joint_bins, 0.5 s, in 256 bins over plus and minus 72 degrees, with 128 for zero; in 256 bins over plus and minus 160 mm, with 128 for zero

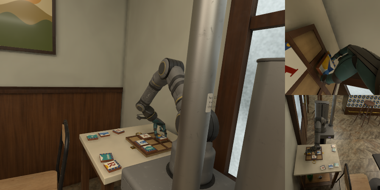R joints 17 45 8 92 129 -69 -80, 437 -186 34, -41 -1 -91, 3 -100 -1, 34, tips 13 8 105, 12 71 105, 5 38 53. Torso joints 532. Base. Camera -251 393 405, 84 -52 -15, -52 -85 8

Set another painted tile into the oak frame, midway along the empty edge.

128 130 128 128 127 129 129 58 128 128 128 128 128 128 128 128 128 128 128 128 128
